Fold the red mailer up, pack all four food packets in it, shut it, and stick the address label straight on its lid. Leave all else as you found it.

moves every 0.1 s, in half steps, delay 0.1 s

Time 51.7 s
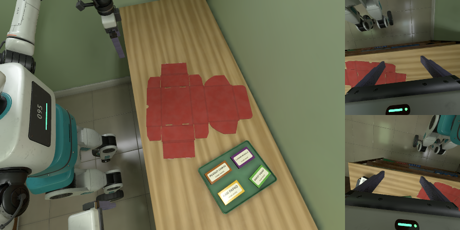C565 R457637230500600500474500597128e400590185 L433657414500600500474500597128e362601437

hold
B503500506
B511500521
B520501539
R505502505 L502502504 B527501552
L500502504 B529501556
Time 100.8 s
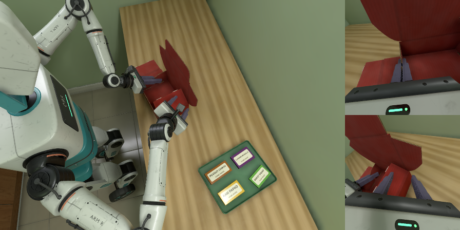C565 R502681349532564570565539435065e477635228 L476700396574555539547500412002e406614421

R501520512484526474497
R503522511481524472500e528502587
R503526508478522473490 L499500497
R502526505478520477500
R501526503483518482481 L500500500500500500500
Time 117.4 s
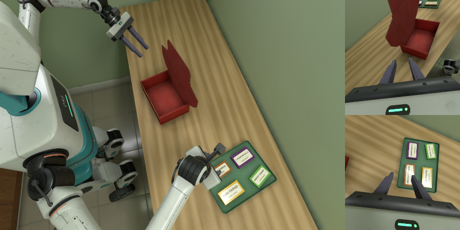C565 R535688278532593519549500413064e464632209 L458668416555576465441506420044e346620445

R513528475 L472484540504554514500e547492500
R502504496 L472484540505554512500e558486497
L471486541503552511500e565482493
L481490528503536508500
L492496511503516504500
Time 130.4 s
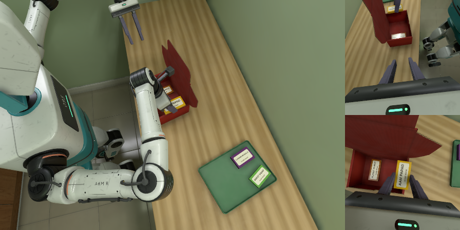C565 R490679352530594515545500411051e483618268 L451664427526582449410500456044e361616444

R481506544
hold
hold
R501500498500498500500
R500500500
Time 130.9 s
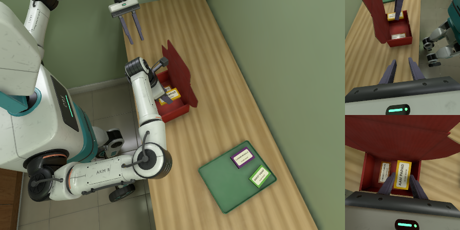C565 R487680357531594515544500410051e482618273 L451664427526582449410500456044e361616444

hold
R504518502500500500490
R509554505500500500490
R509582505500500500490
R505590503
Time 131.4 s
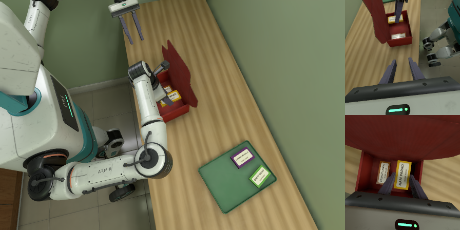C565 R489690358531594515544500410049e483623274 L451664427526582449410500456044e361616444

R502576501
R500554500
R498530499500498500516
Re500498500
hold
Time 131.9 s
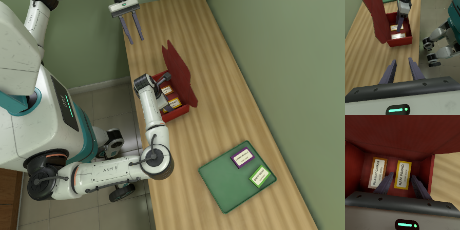C565 R489703358531594516545500411065e484629275 L451664427526582449410500456044e361616444

R500500500
R498478499
R495434497
R495398493500500500506
R496384486501500498500
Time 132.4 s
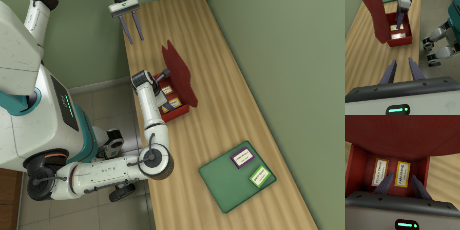C565 R488690357531594516545500411065e483623273 L451664427526582449410500456044e361616444

R512404461501498498500
R534446423501498498500
R553482395501498498500e500500385
R562500388501498498500e492510378
R566504392501498498500
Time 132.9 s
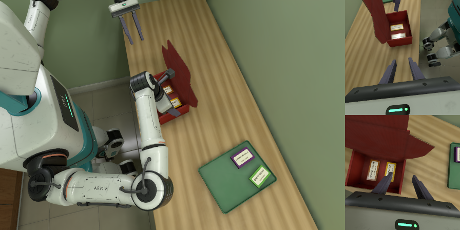C565 R498677336533593518547501412071e482619250 L451664427526582449410500456044e361616444

R571506400501498498500
R583508411499498497500
R600508426499498497500
R609510440501498498500
R613510444501498498500
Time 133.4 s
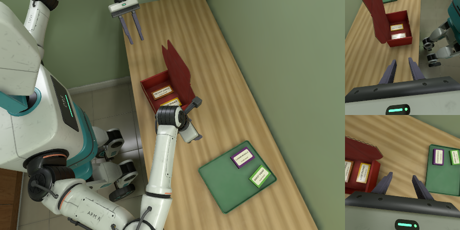C565 R522679314533592520549501413071e477626229 L451664427526582449410500456044e361616444

R615510445500498496500e497508492
R616510448500498496500e500502500
R616508448502498496500
R616508448502498496500
R602526448500498496500
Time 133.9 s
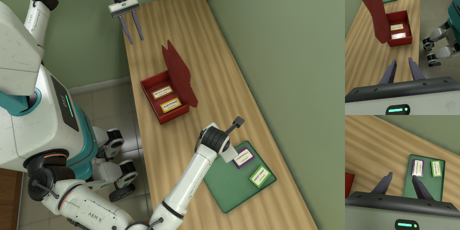C565 R553681298534591522551501414071e478628230 L451664427526582449410500456044e361617444

R581556445500496496500
R552558457
R522532480
hold
hold
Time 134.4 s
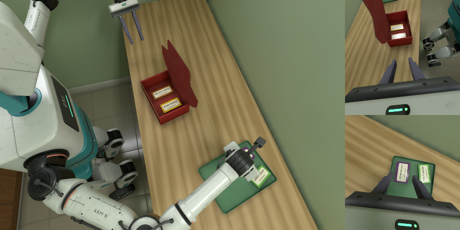C565 R564691289535591522553500415071e479633232 L451664427526582449410500456044e361617444

hold
hold
R512526507
R521550511
R522558514
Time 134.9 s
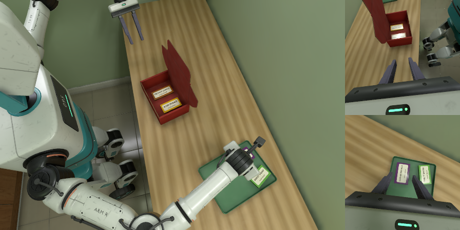C565 R567697291536591522553500415071e480635234 L451664427526582449410500456044e361617444

R517544511501502498497
R510522507
hold
R500500500
hold
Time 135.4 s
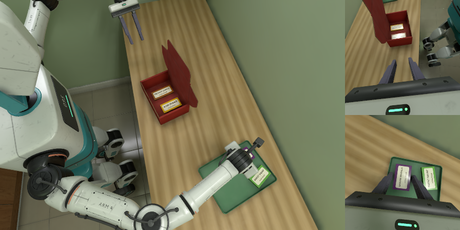C565 R569702292537590522552500415068e481637237 L451664427526582449410500456044e361617444

R501500498500500500497
hold
R500500500500500500497
hold
R500500500500500500497
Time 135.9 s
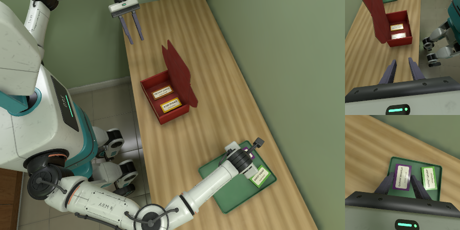C565 R569703292537590522552500415062e481637237 L451664427526582449410500456044e361617444

hold
R500500500500500500497
hold
R500500500500500500497
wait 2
R500494500
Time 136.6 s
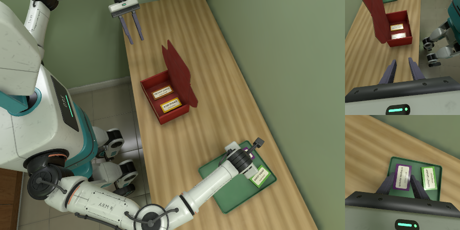C565 R569703292537590522552500415057e481637237 L451664427526582449410500456044e361617444

R500470500
R497440505
R484412521
R464400538
R427422543499502502500
